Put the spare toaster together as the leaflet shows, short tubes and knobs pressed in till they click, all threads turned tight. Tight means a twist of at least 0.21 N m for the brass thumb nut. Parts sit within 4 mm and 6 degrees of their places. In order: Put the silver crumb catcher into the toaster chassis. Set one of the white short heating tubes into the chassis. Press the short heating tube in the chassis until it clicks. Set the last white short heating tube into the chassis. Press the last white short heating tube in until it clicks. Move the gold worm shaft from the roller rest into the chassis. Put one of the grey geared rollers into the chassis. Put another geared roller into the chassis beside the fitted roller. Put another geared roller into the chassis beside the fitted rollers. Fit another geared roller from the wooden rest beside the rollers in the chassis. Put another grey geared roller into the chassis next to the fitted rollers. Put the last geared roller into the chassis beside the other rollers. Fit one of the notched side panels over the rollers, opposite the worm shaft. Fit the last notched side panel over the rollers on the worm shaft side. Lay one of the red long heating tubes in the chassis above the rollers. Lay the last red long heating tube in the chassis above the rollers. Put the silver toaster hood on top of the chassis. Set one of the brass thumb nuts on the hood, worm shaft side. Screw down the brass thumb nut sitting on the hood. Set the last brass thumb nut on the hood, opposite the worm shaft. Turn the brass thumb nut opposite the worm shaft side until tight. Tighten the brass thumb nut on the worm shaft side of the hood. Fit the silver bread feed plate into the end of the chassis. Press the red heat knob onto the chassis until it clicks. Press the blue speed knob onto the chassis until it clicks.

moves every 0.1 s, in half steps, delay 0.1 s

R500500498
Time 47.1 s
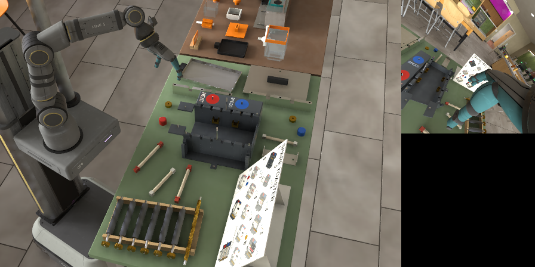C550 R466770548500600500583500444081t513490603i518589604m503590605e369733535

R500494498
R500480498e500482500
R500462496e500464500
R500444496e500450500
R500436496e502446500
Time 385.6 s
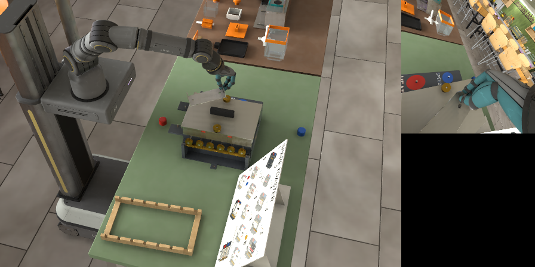C550 R511798557486599495592515537000t513532604i517543605m504542605e419735551

R389498554496420514500e450482483
R389500552494418514500
R389502552494418512500
R389508552492420510500
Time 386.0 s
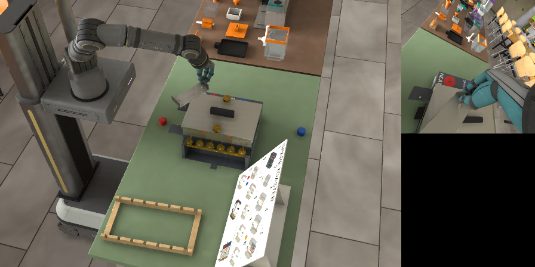C550 R493798566484598485565522573000t513532604i517543605m504542605e410731549

R395524548492424510500
R405544544492432508500
R425572535494446506500
R446594523496462504500
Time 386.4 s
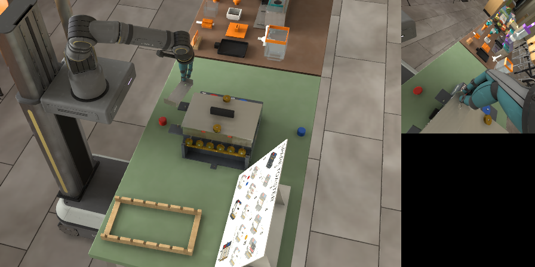C550 R476803573489596474530528591000t513532604i517543605m504542605e403728549

R468608513498478504500
R484610506
R494594502
R498572500500498500500
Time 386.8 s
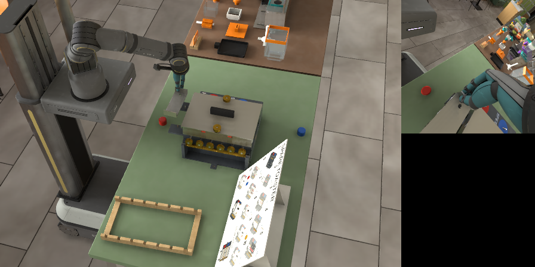C550 R471822576491595472517530594000t513532604i517543605m504542605e408732545

R500542500
R500520500
hold
hold
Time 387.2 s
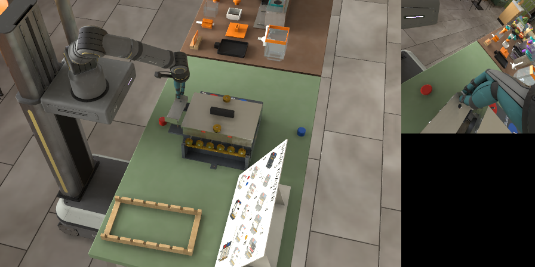C550 R471827576491595472516529594000t513532604i517543605m504542605e410734544

hold
Rt500518492i500492497m500495498
hold
hold
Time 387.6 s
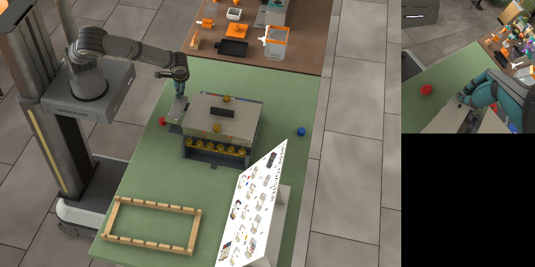C550 R471828576491595472516529594000t513532604i518544605m504543605e410734544

hold
hold
R502500498498504496500
R504500498496512492500
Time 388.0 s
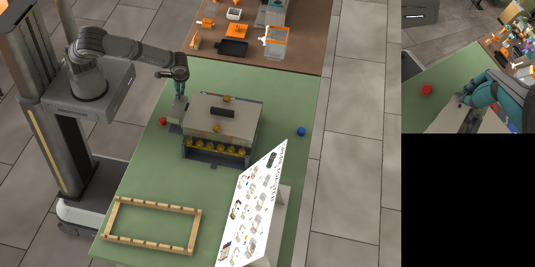C550 R471828576491595472517530594000t513532604i519543605m504543605e410734544

R506500498496516490500
R510502498
R512504496
R514506496
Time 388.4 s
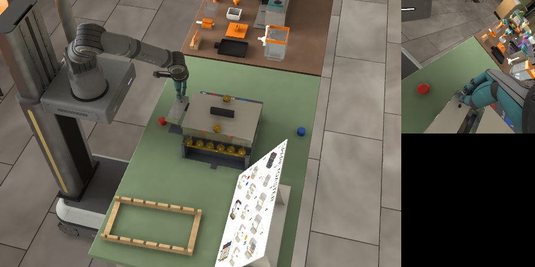C550 R472828575493595471525530592000t513532604i519544605m504543605e409733545

R514506496
R512506496
R512508496
R510508494502500500500
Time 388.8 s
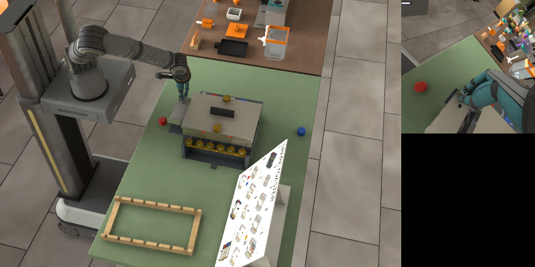C550 R474829575493595471525530592000t513532604i519544605m504543605e411734545

R508510496
R504512498t501518492m500493496
R502512498504500498500
R500512498506500496500
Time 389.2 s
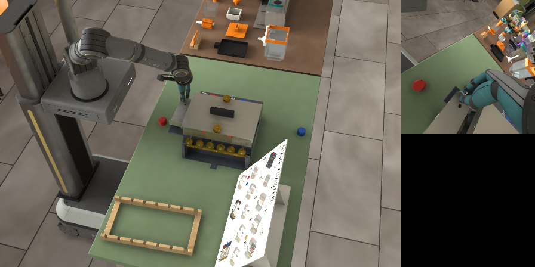C550 R475831574494596472525529593000t513532604i519544605m504543605e412736543

R498510496510498496500
R496508496512494496500
R496506496512490496500
R498504496510488496500
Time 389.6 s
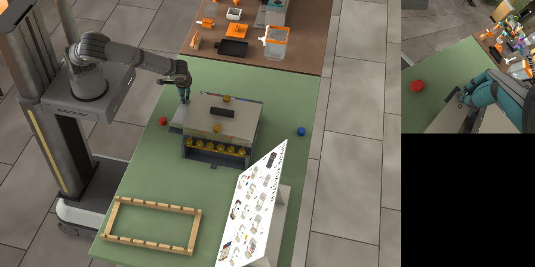C550 R475833574496597478523522595000t513533604i519544605m504543605e411739540

R498502496506488498500
R498502498502490500500
R500504500498496500500
R502506500496504502500
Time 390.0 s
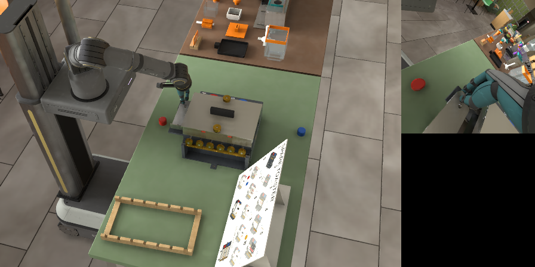C550 R475834574498598480518520596000t513533604i519544605m504543605e411740538

R502506500
hold
hold
hold
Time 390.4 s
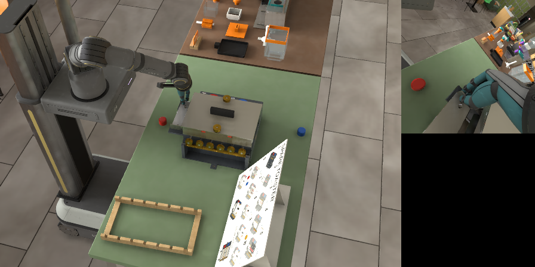C550 R475835574497598479520521596000t513533604i519544605m504543605e412740539

Rt501513495i499494498m500496498
Rt500504499i500498500m500499500
Rt500499500i500501500m500501500
Rt500499500m500501500
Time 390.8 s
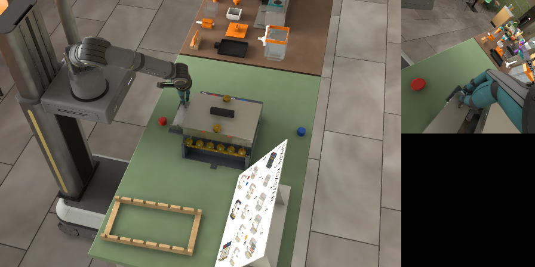C550 R475835574497598479520522596000t513531604i519544606m504544606e412740539

Rt500499499i500502499m500502499
Rt500498500i500503500m500503500
Rt500495500i500508500m500508500
Rt500494500i499507500
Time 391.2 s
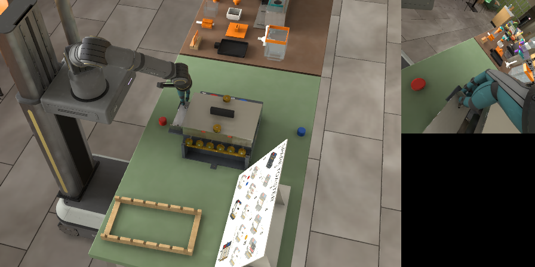C550 R475834574497598478520522596005t513529604i519547605m504546605e412740539

Rt500497500
hold
R498496500t500501500
R492484498502500500500
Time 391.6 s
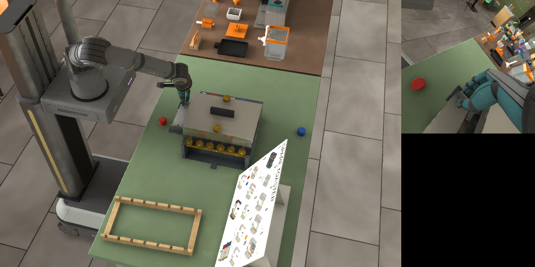C550 R475834574497598478520522596015t513525604i518553605m504552605e412740539

R480472498506502498500
R448474493514504498500
R418488489522506496500
R398512484526508496500e397512450
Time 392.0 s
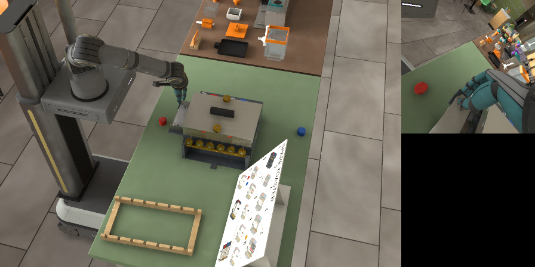C550 R468831573498599485522516596014t513526604i518553605m504553605e403738536

R394536484528508497500e403532444
R416572488524506496500
R442598495516504498500t500496500i500503500m500504500
R468600497t500491500i500509500m500510500
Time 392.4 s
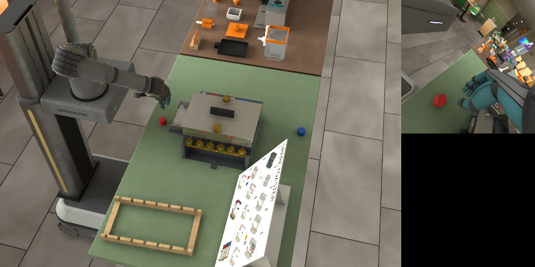C550 R455838572500600497526503597014t513526604i518553605m504553605e392742529

R484582500504502500500t500486500i500514500m500515500
R494550500t500487500i500512500
R498524500500500500500
Rm500503500
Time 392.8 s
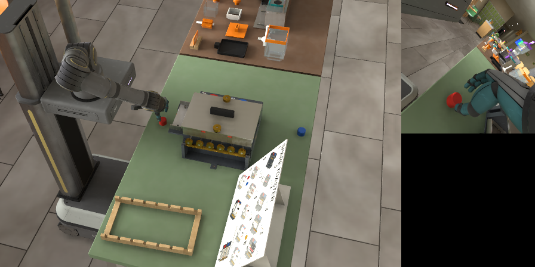C550 R452851572500600500527500596042t513512604i518567605m503567605e394751524

hold
hold
R502502500
R502516500
R502532498
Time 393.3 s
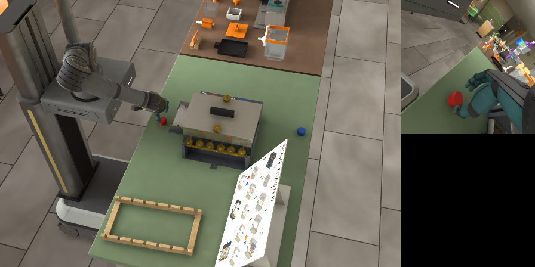C550 R452852572500600500526500596046t513510604i518568605m503569605e395751524

R502542498
R502542498
R500530500
R502516500
